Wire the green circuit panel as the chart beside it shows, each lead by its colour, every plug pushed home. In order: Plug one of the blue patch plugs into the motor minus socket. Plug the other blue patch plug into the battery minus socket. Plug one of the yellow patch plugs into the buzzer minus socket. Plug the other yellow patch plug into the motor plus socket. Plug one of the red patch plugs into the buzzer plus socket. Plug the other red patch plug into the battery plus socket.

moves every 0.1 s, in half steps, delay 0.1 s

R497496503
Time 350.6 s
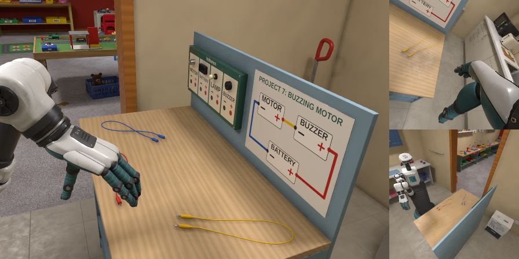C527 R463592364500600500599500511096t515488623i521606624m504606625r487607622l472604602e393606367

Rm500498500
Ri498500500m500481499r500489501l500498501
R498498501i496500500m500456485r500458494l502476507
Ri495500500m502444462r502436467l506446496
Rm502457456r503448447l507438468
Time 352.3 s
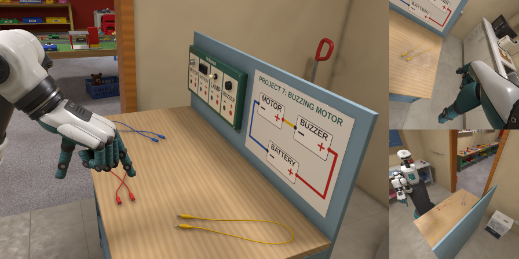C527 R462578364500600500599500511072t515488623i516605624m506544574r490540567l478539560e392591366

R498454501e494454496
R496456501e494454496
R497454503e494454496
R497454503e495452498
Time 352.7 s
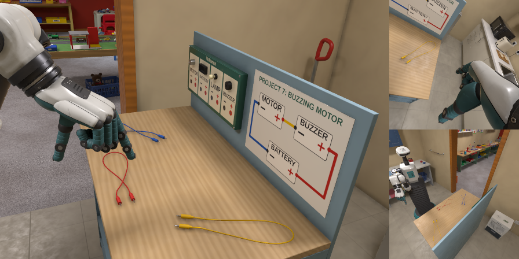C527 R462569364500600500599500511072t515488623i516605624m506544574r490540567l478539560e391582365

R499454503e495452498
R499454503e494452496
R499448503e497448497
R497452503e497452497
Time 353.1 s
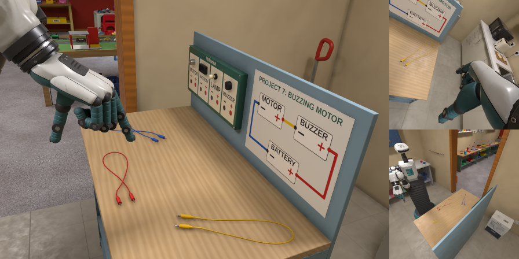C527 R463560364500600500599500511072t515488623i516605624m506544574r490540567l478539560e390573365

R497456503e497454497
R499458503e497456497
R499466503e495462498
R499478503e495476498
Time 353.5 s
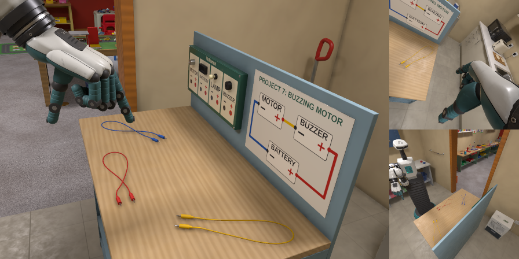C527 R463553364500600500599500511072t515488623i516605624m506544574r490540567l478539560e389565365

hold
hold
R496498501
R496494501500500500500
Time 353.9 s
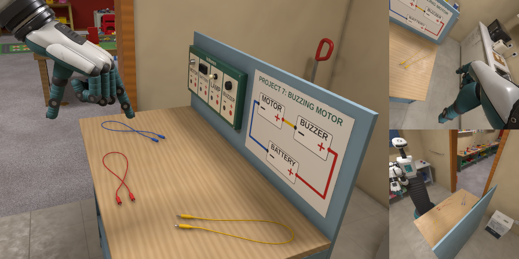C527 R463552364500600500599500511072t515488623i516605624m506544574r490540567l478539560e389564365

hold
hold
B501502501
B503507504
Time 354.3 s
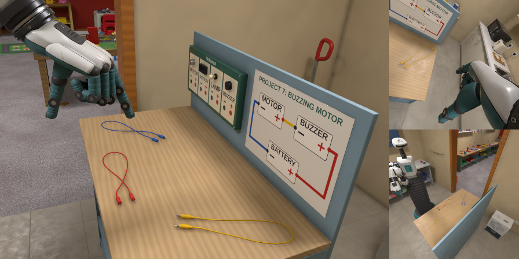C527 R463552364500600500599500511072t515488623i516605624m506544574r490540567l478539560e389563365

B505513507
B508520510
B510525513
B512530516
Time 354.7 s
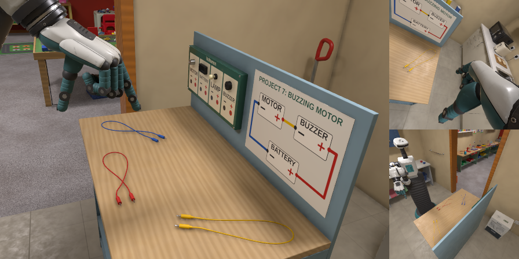C527 R465552377500600500599500514072t515488623i516605624m506544574r490540567l478539560e391563376

B514535518
B516541521
B518546524
B520550526
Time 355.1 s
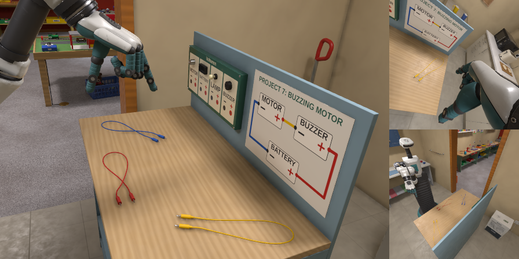C527 R470552403500600500598500520072t515488623i516605624m506544574r490540567l478539560e396563397

B521554528
B522559530
B523561532
B524564533
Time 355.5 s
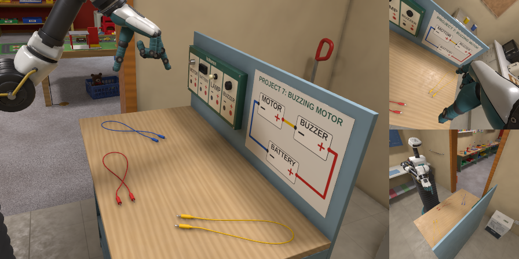C527 R473552442500600500596500528072t515488623i516605624m506544574r490540567l478539560e400563430

B525566535
B526568536
B527570537
B527571536
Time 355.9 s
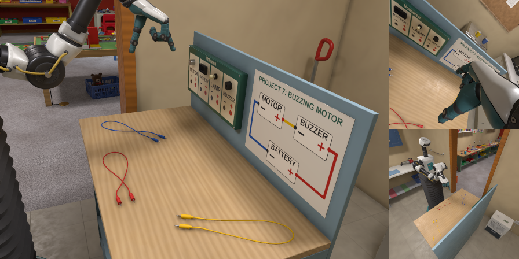C527 R473552488500600500592500538072t515488623i516605624m506544574r490540567l478539560e401563468

B527571536
B527572537
B526571537
B526570537
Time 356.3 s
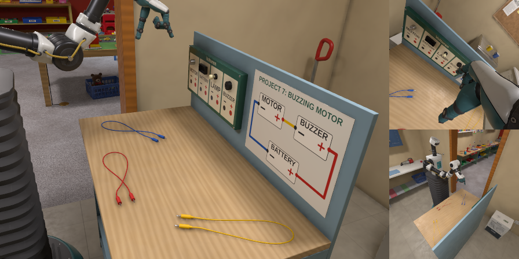C527 R467552536500600500588500548072t515488623i516605624m506544574r490540567l478539560e398563508

B526569536
B525566535
B524564533
B523562532
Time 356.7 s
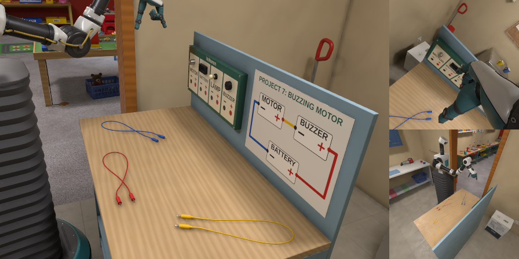C527 R457552581500600500582500557072t515488623i516605624m506544574r490540567l478539560e391563546

B522557530
B521554528
B519550526
B518546524
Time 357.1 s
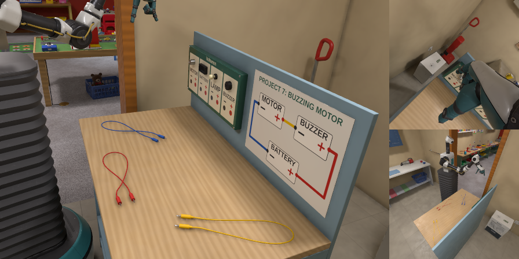C527 R445552616500600500577500563072t515488623i516605624m506544574r490540567l478539560e383563576

B516541522
B514536519
B512531516
B510525513
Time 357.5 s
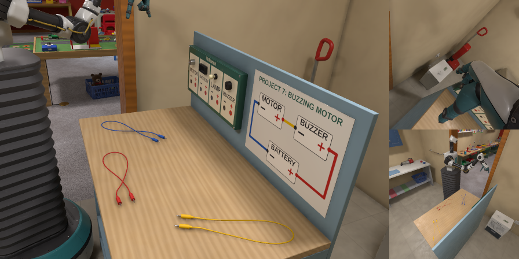C527 R435552640500600500574500568072t515488623i516605624m506544574r490540567l478539560e375563596

B508519510
B506514507
B503507504
hold
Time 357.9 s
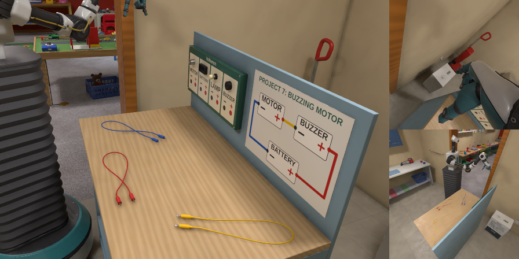C527 R431552650500600500572500569072t515488623i516605624m506544574r490540567l478539560e372563604

hold
hold
hold
hold
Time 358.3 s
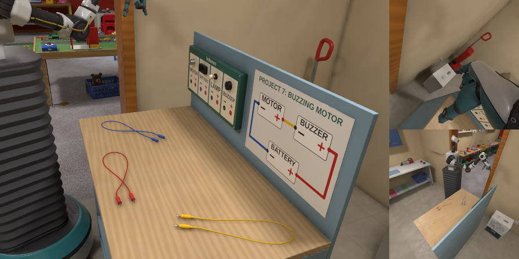C527 R431552648500600500572500569072t515488623i516605624m506544574r490540567l478539560e372563604

hold
hold
hold
hold
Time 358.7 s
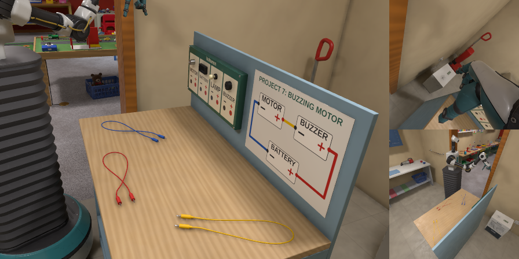C527 R431552649500600500572500569072t515488623i516605624m506544574r490540567l478539560e372563604

R508524487501514508500t500509501i499491501
R521552474501532515500t500512501i499489501
R533582461501550523500t500513501i500487501
R540590457504560524500t500510497i500487491
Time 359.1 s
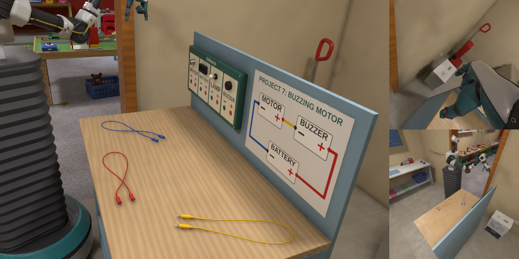C527 R435560645492600501583506556055t515499624i515594625m506544574r490540567l478539560e374568601

R541596452502566525500t500511491i500487486
R539596453501570523500t501513483i501488483
R538594451501574521500t500510485i501490490
R537594447501576516500t501511490i502489496
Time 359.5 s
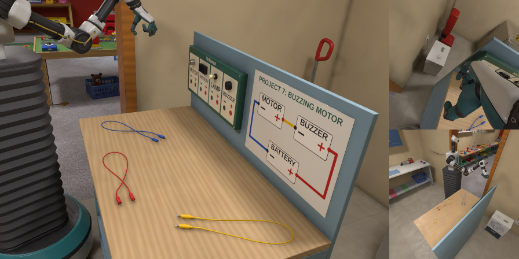C527 R443580636478597510597520514031t516514610i516577608m506544574r490540567l478539560e377577593

R536590443500576513500t500511496i501490499
R534590440499578511500t501510499i501495500
R532588434498580507500t501509500i501495500
R529584431497578503500t501500500i500498499r500500499
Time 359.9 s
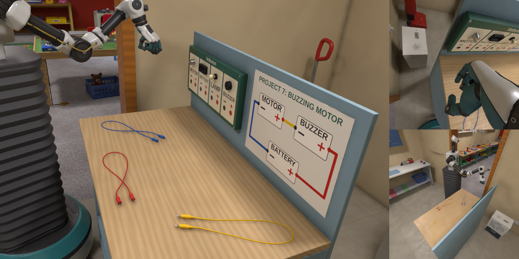C527 R450597626479595521590528466015t517526606i517568608m506544574r490540567l478539560e379583586

R527580425493578498500t500503498i501490496m500500498r500500497l501500498
R526576421494576494500t500500499i500498500m501500500r500500499l501500500
R520572417492574490500t500502500i500499501m500500501
R518568411492572488500i500500501m500500501r500500501l500500501
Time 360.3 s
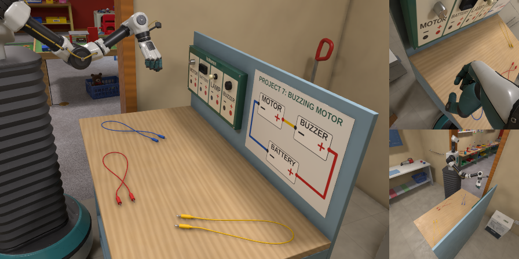C527 R456613611493597525562524426010t517528606i518563607m507543574r490540565l479539559e379589578

R515562408491570486500t501509497i502491496m500500498r500500498l500500498
R513556407490566484500t500502500i500501500m500501500r500500501l500500501
R509554402489564480500i499503501m500500501r500500501l500500501
R507552398488562479500l500500501
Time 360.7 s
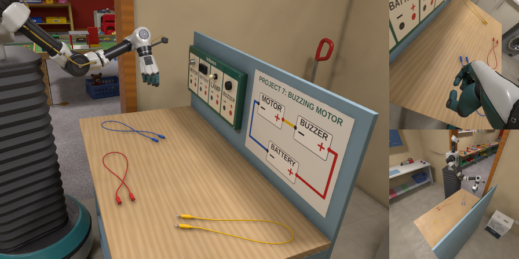C527 R460625593513598518525514404006t518532605i518562607m506544574r490540566l479539560e380594570

R505546399488556477500t500498501
R504542399485554475500
R499542399485550474500
R498540401486546473500
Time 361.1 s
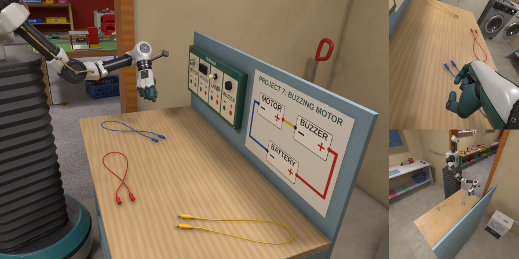C527 R462634573532595501491504401009t517530606i518564607m506543575r490540566l478539560e379599560

R497538410487540475500
R498538420488534479500
R495540442492526482500
R493542462494520487500
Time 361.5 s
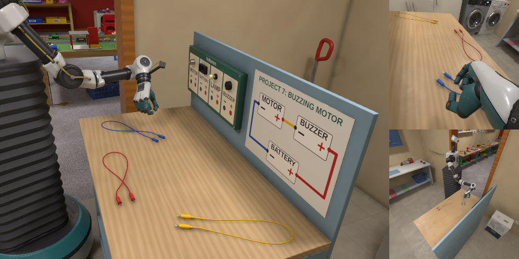C527 R463642556544588485468500405009t517530606i518564607m506543575r490540566l478539560e378601553

R492526484496510493500
hold
R496498501499500498500
hold
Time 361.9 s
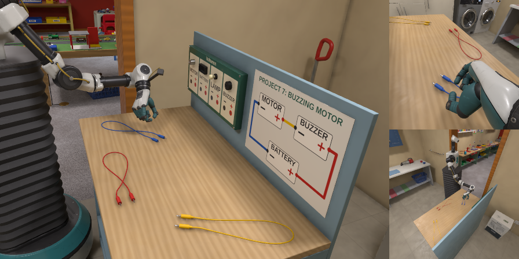C527 R462646554546587482464500407009t517530606i518564607m506543575r490540566l478539560e378602553

hold
R497496499
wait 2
R496494499
R496492499
hold
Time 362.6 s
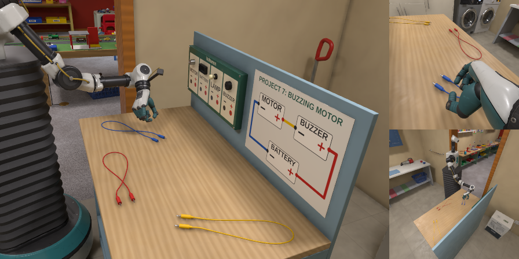C527 R462646554547587482464500407009t517530606i518564607m506543575r490540566l478539560e377602553

hold
hold
R513512489
R528530478
R538540470
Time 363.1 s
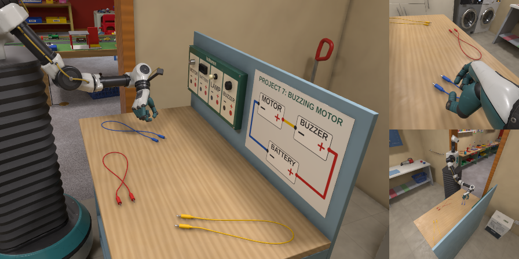C527 R464647553547587482464500407009t517530606i518564607m506543575r490540566l478539560e379601553

R537540473502500499500
R530538477
R521534482
R511528490
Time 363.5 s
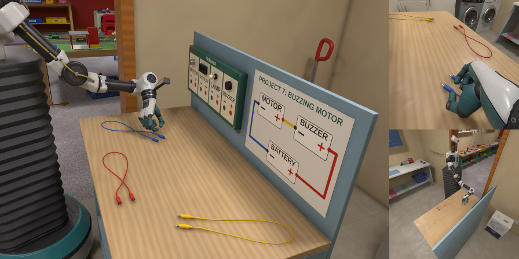C527 R471656548547587482464500407009t517530606i518564607m506543575r490540566l478539560e385596555

R504522494
R497512499
R498502501
hold
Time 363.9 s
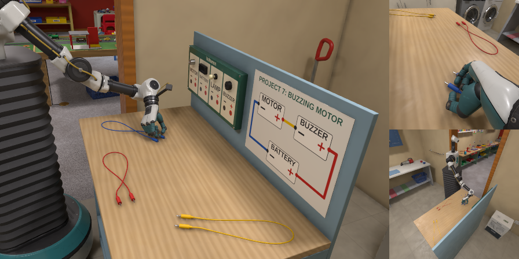C527 R472660547547587482464500407009t517530606i518564607m506543575r490540566l478539560e387594556

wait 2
R496498499
R496502499
R496506499
R498506501
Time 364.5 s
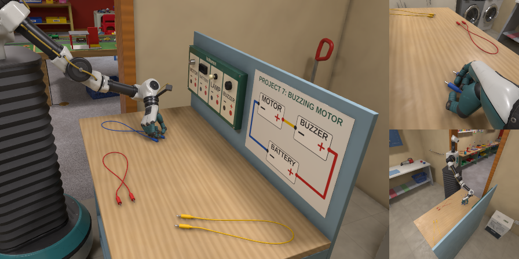C527 R472661547547587482464500407009t517530606i518564607m506543575r490540566l478539560e387594557

R498506501
R498508501
R497508499
R496508499
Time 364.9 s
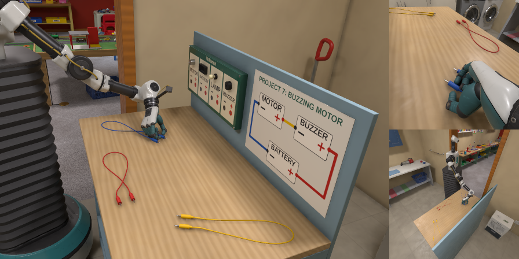C527 R473663547547587482464500407008t518530606i518564607m506543574r490540566l478539560e389592559

R496496499i500500501
hold
R497496499
hold
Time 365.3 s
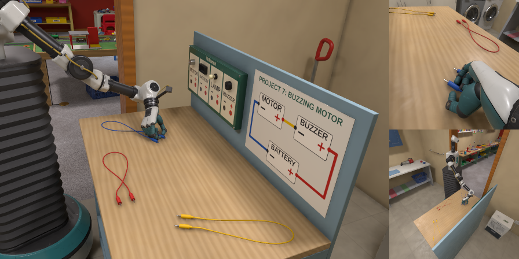C527 R472662547547587482464500407008t518530606i518564607m506543574r490540566l478539560e388593558

hold
hold
Rt499505500i500495500
Rt500505500
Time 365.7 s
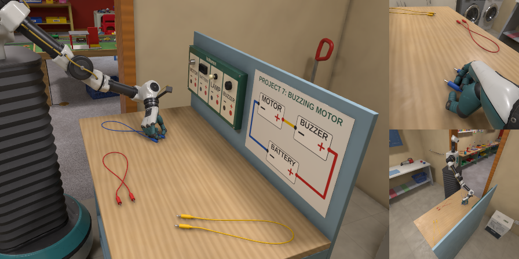C527 R473662547547587482464500407008t518530606i518564608m506543574r490540566l478539560e388593558

hold
Ri501495500
Ri501495500
Rt500498500i500499500
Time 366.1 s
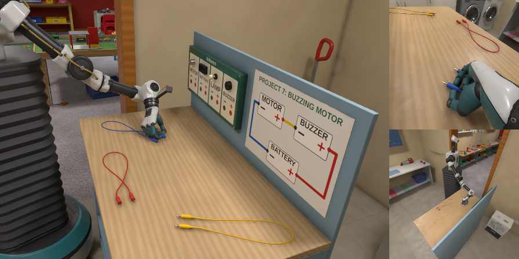C527 R473662547547587482464500407001t518534606i518559608m506543574r490540566l478539560e388593558

Rt500503498i500495498m500500498r500500498l501500499
Rt500508496i501492495m500500497r500500497l501500497
Rt501510495i502491495m500500497
Rt500506497i501494497m500500497r500500497l501500497
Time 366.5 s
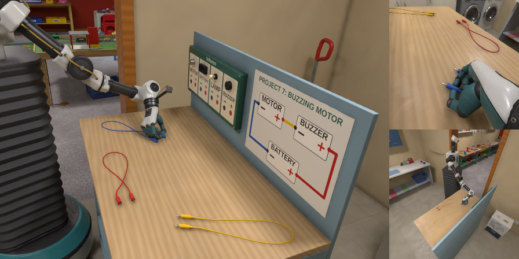C527 R473663547547587482464500407000t517535605i519556607m506543572r490540564l479539558e388593558

Rt501503499i501496499m500500497r500500497l501500497
Rm500500497
Rm500500497r500500497l500500498
Rt500504499m500500497l500500498
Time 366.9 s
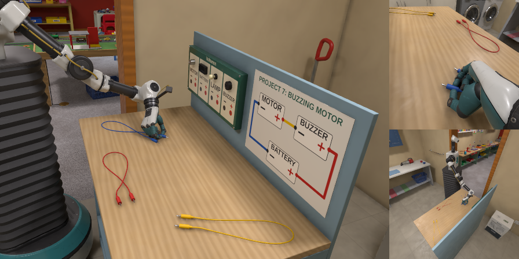C527 R473662547547587482464500407000t518535606i519557608m506543569r490540561l479539555e388593558

R497488499
R497476499m500500497r500501498l500501499
R497460499
R497446499502498499500
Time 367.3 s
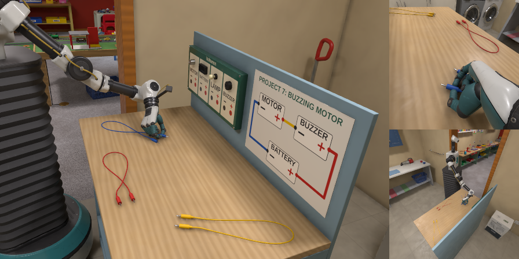C527 R473660547547587482464500407000t517535606i519557608m506543565r490540559l479540553e387595556

R497434499506492500500m500501499r500501499l500501499
R496428499513484500500
R498420507517478500500l500501499
R499414515521474499500t501505498i500495497r499501499
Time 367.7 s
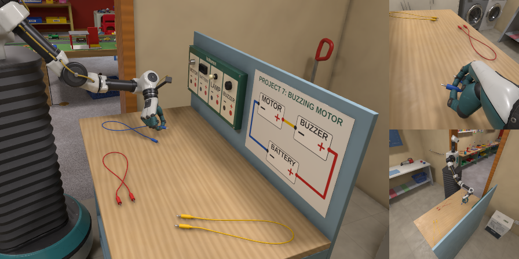C527 R472649547547588490470505405001t517535606i519557608m506544564r490541558l478541552e382600546

R501410527523470499500t501506498i501494497m500501499
R502412535525468500500t501507497i501493496
R511418538525470500500t501506498i501494497r500501499
R524428534523472499500t501504499i501496498
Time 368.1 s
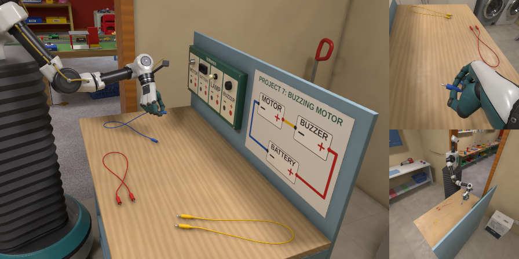C527 R473633553547587513489521403001t517535606i519556608m506545563r490542557l478541552e382601537

R540452524516480499500t501504498
R551474512511486501500
R537492504
R517496500i500495497
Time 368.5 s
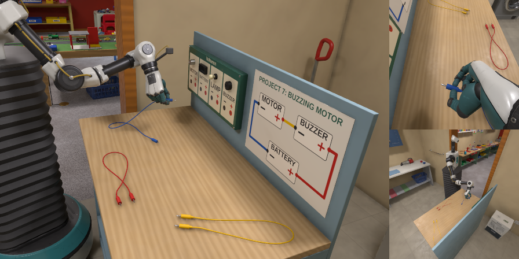C527 R481625558544585528501530405001t517535606i519556608m506545563r490543556l478541551e388596537

R501496502502500499500
hold
Ri501496498
Rm500500501
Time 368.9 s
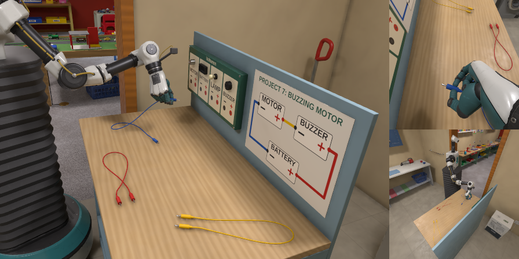C527 R482625558544585529502531405001t517535606i519556608m506545563r490543556l478541551e388596537

hold
B500499504
R497496499 B499497516
B498495534
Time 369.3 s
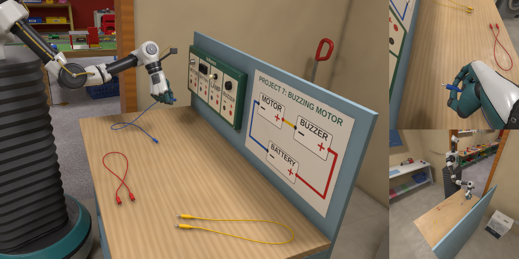C527 R482625559544585529502531405001t517535606i519556608m506545564r490543556l478541551e389596538

B497492551
B496491561
B495489568
B496489568
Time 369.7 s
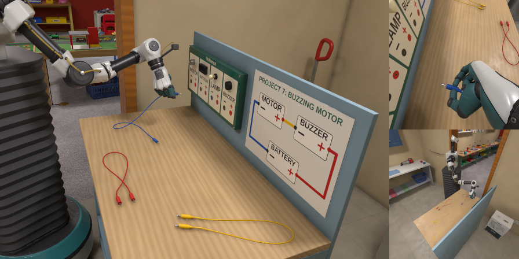C527 R483625583539585535517531406001t517535606i519556608m506545564r490543556l478541551e394596549

B496490563
B497492552
B498495537
B499497518
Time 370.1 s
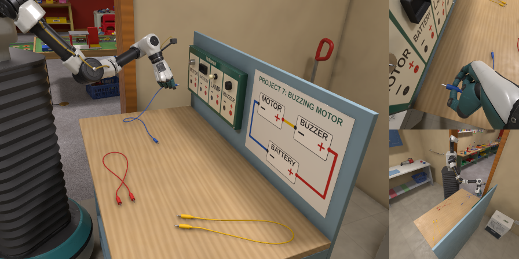C527 R479625610532585541532531411001t517535606i519556608m506545564r490543556l478541551e397596560

hold
hold
hold
hold
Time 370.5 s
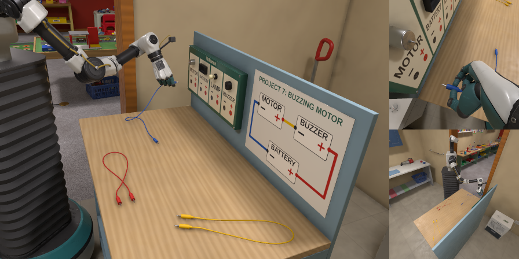C527 R478625613532585542534531411001t517535606i519556608m506545564r490543556l478541551e398596561

hold
hold
R512496504500498500500
R524496509
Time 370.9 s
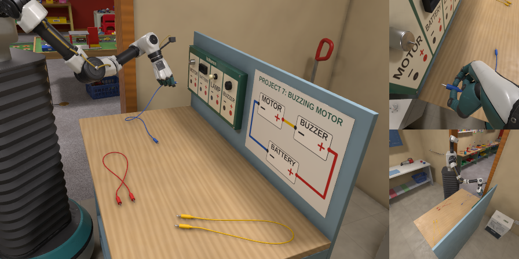C527 R479625613532585542534531411001t517535606i519556608m506545564r490543556l478541551e398596561

R532496512500496500500
R527496512
R517496507
hold
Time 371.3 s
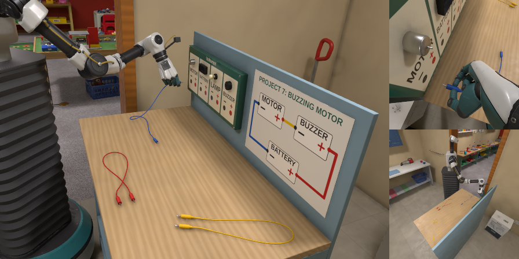C527 R485625615530585543536531412001t517535606i519556608m506545564r490543556l478541551e400593565

hold
hold
hold
R513496508499498498500
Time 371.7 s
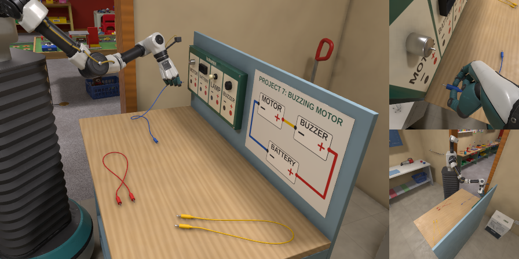C527 R485625615531585543536531412001t517535606i519556608m506545564r490543556l478541551e400593565

R528496514
R536496517
R530496513
R520494510502500499500
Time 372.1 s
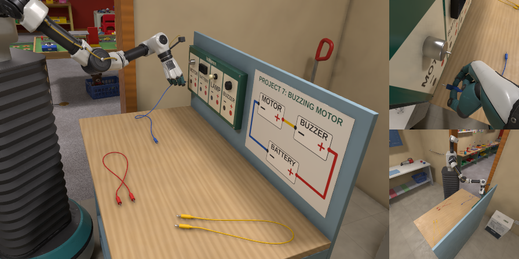C527 R491625618531585543537531412001t517535606i519556608m506545564r490543556l478541551e402588571

R512494504
R507494502
R507494502
R505496502
